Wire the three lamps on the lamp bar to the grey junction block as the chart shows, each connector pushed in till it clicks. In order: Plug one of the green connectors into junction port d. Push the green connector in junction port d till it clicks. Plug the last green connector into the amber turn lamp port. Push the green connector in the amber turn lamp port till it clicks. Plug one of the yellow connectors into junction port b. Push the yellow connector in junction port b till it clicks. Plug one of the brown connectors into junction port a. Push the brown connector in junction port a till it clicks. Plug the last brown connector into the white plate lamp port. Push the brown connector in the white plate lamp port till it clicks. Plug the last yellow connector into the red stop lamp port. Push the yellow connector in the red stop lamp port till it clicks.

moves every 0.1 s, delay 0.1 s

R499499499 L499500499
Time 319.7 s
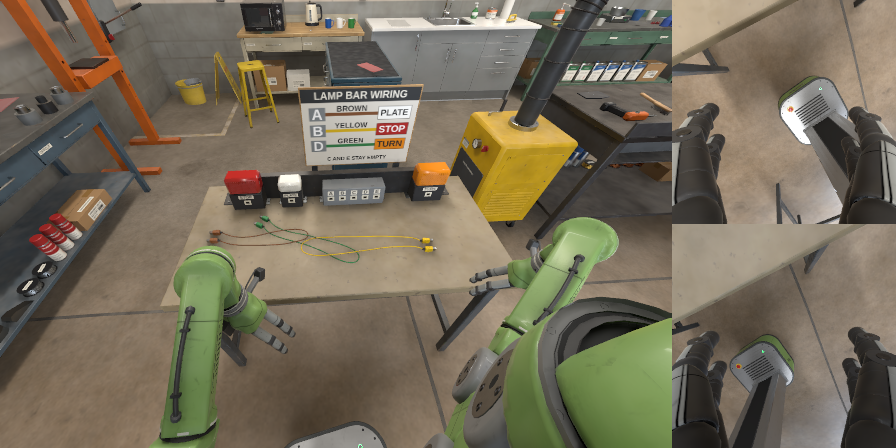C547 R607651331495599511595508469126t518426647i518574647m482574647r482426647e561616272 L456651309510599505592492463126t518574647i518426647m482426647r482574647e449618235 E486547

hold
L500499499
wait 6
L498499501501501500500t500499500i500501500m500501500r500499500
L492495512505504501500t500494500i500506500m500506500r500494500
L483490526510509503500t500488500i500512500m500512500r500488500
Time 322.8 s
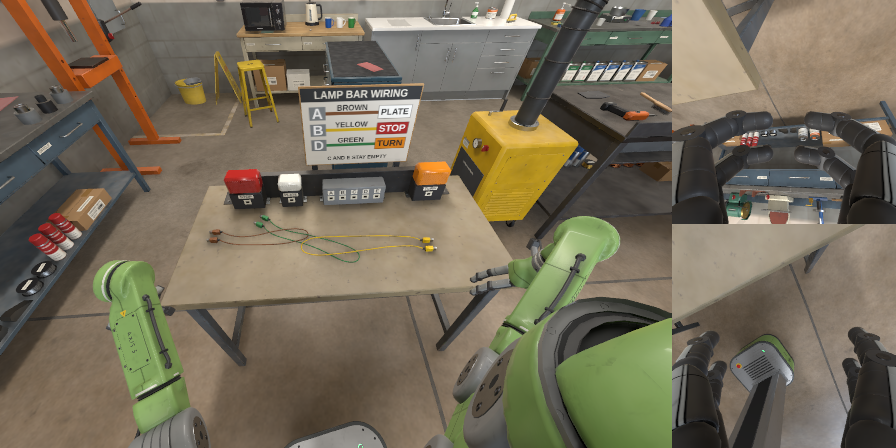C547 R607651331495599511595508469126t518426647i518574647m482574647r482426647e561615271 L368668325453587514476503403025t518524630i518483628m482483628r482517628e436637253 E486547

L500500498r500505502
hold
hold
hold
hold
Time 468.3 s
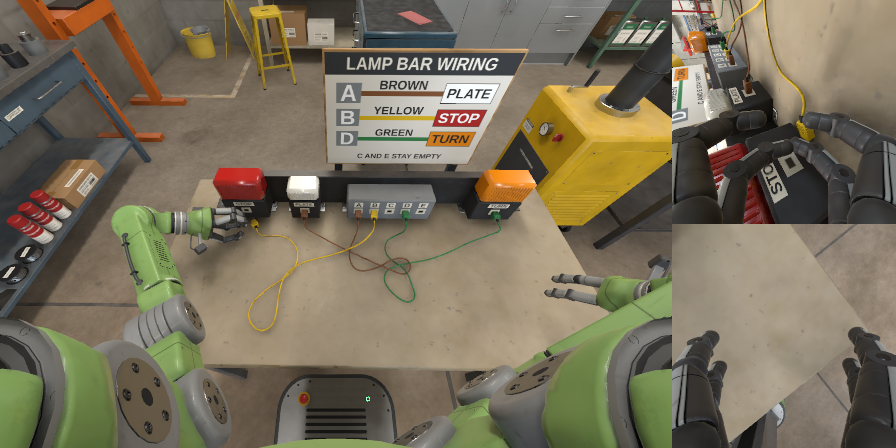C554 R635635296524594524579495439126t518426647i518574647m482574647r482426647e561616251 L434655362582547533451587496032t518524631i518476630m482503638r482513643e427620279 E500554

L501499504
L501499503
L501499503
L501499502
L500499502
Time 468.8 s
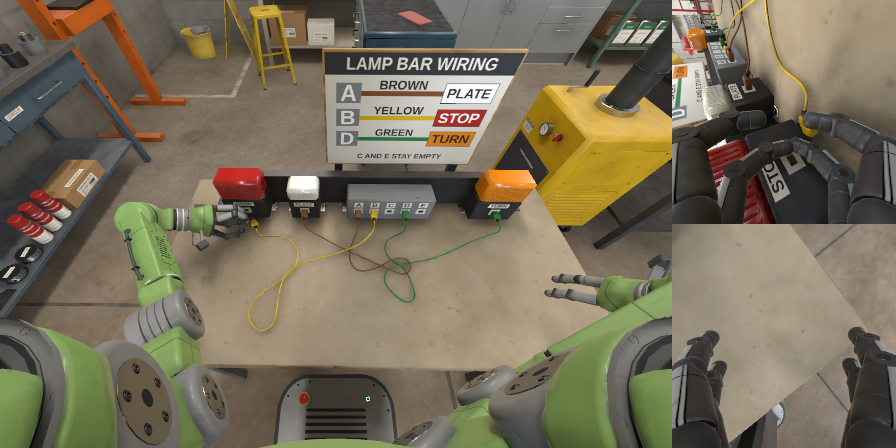C554 R635635296524594524579495439126t518426647i518574647m482574647r482426647e561616251 L434655365582547533451587496032t518524631i518476630m482503638r482513643e426619281 E500554

L500499502
hold
L501500500
hold
L500499499
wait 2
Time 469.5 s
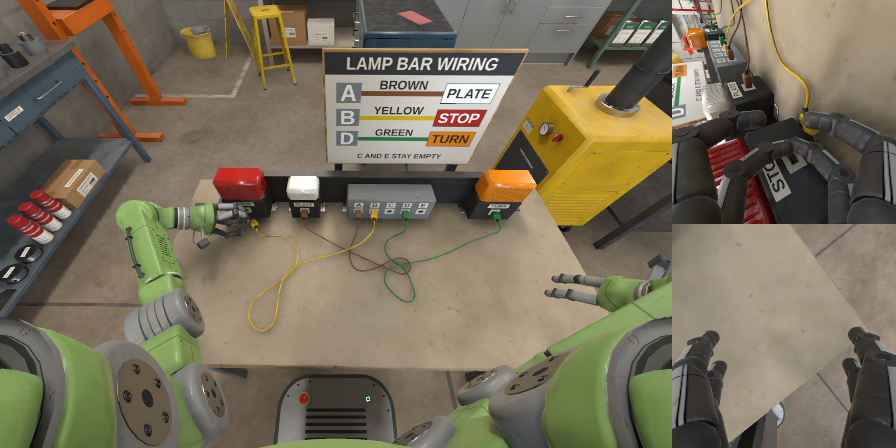C554 R635635296524594524579495439126t518426647i518574647m482574647r482426647e561616251 L434655366582547533451587496032t518524631i518476630m482503638r482513643e426619281 E500554

L500499501
L500499502
L500499502
L500499502
L501499502
L501499501
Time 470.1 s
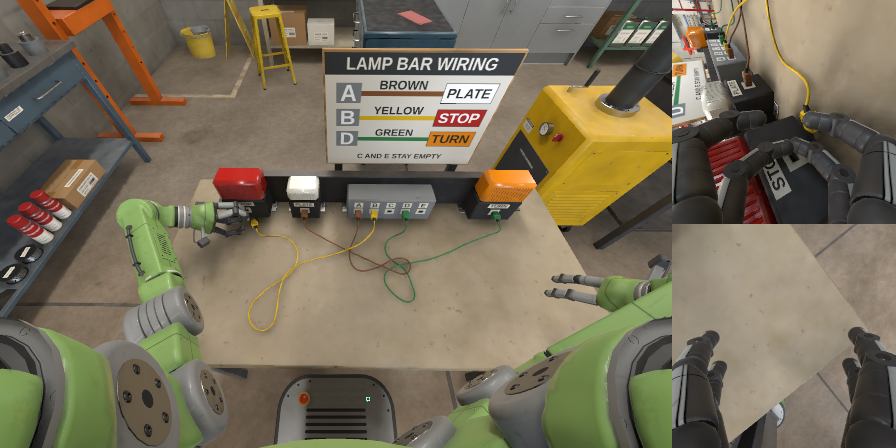C554 R635635296524594524579495439126t518426647i518574647m482574647r482426647e561616251 L434655367582547533451587496032t518524631i518476630m482503638r482513643e426619282 E500554

L500499501
L500499501
L500499501
L500499501
hold
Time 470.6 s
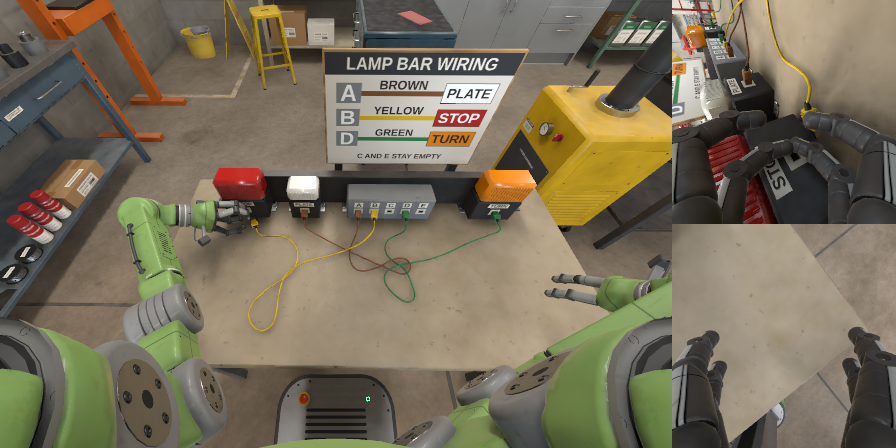C554 R635635296524594524579495439126t518426647i518574647m482574647r482426647e561616251 L434655368582547533451587496032t518524631i518476630m482503638r482513643e425618283 E500554

hold
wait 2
L500500498
hold
L500499498
hold
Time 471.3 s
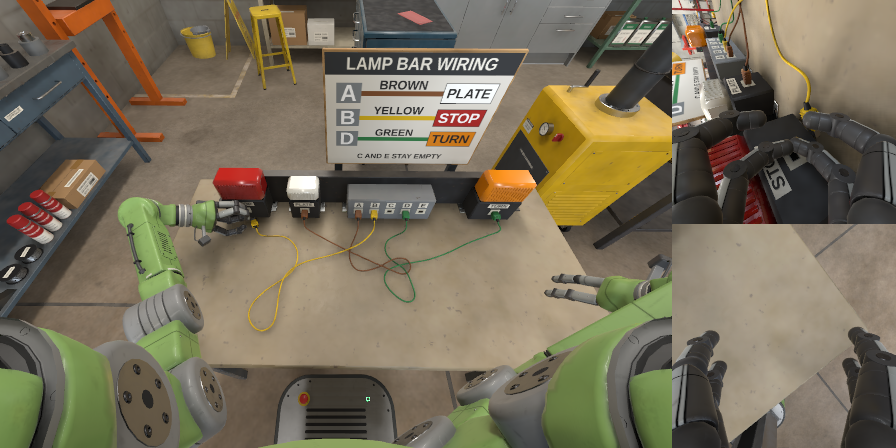C554 R635635296524594524579495439126t518426647i518574647m482574647r482426647e561616251 L434655368582547533451587496032t518524631i518476630m482503638r482513643e425618283 E500554

hold
Lm500493505r500508504
Lm500485507r500516504
Lm500485507
Lm500487506r500511501
hold
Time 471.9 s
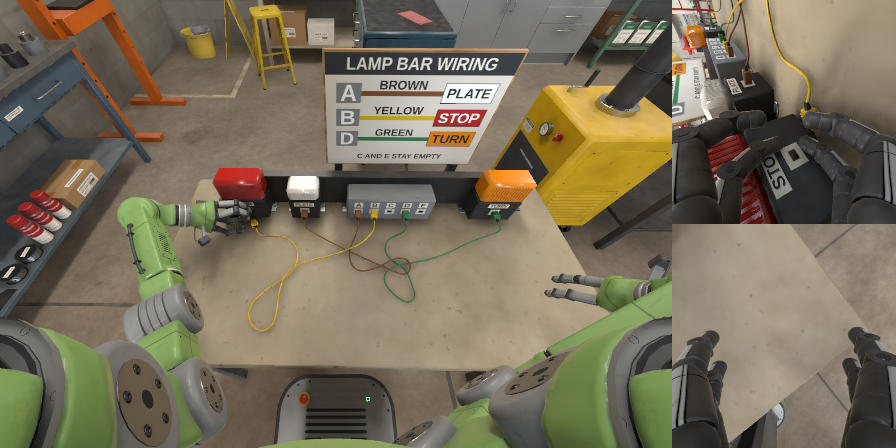C554 R635635296524594524579495439126t518426647i518574647m482574647r482426647e561616251 L434655368582547533451587496032t518524631i518476630m482490644r482526646e425618283 E500554

hold
hold
hold
hold
hold
hold
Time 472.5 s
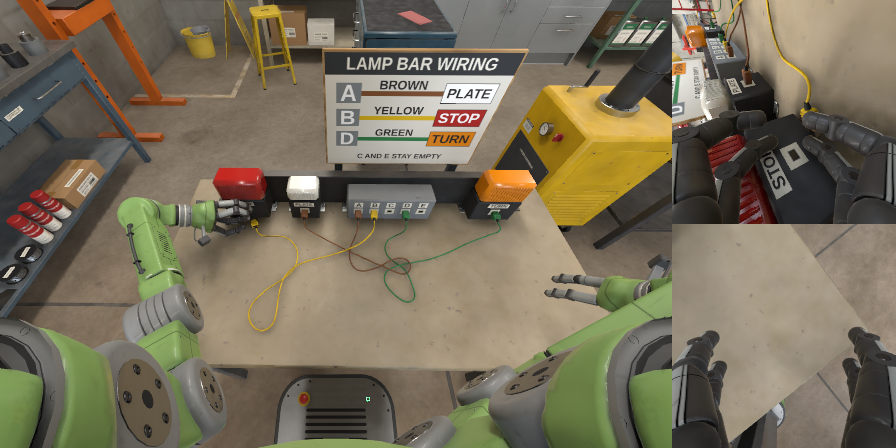C554 R635635296524594524579495439126t518426647i518574647m482574647r482426647e561616251 L434655368582547533451587496031t518524631i518476630m482486647r482529646e425618283 E500554

L498500485
L496501473
L497501478
L500499491
hold
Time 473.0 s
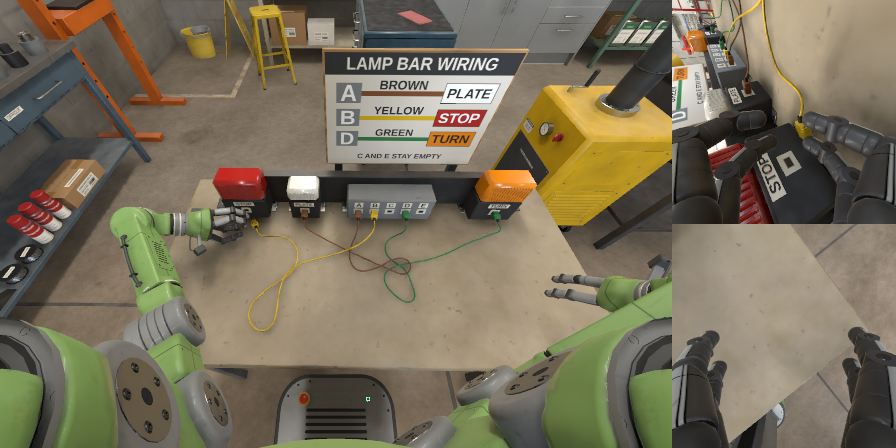C554 R635635296524594524579495439126t518426647i518574647m482574647r482426647e561616251 L433655361581547533451587496031t518524631i518476630m482486647r482529646e427620278 E500554

hold
hold
hold
Lm500516493r500492502
Lr500483496
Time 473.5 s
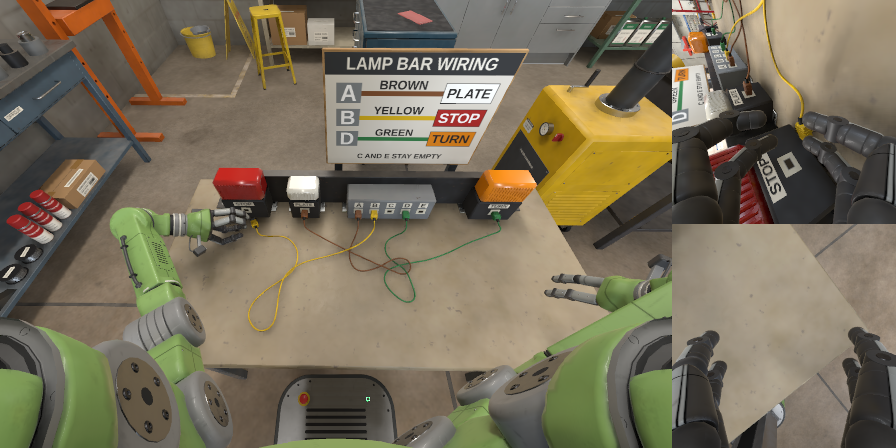C554 R635636296524594524579495439126t518426647i518574647m482574647r482426647e561616251 L433655360582547533451587496031t518524631i518476630m482486647r482529646e427620277 E500554

Lm500516493
Lm500515491r500483494
Lm500514490r500484493
Lm500513491r500485493
Lm500512491r500485493
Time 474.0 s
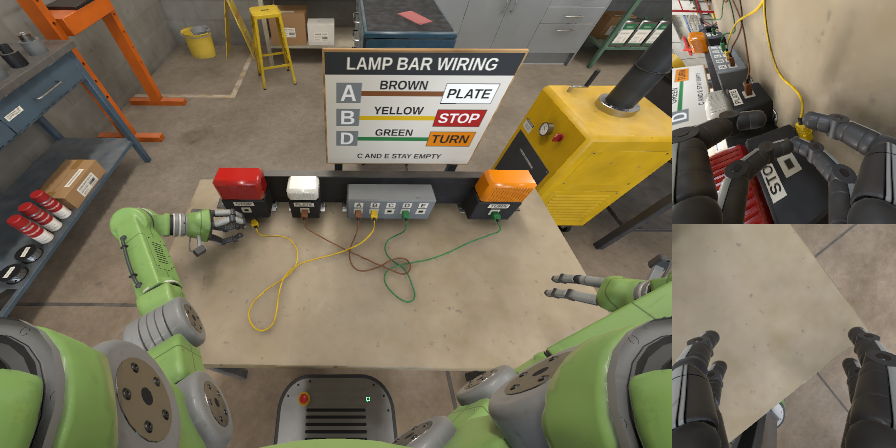C554 R635636296524594524579495439126t518426647i518574647m482574647r482426647e561616251 L433655361582547533451587496031t518524631i518476630m482504638r482514644e427620278 E500554

Lm500512491r500485493
hold
Lm500512491
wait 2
L500499500m500513491
L500499503
L501500504
L501500505
L501499505
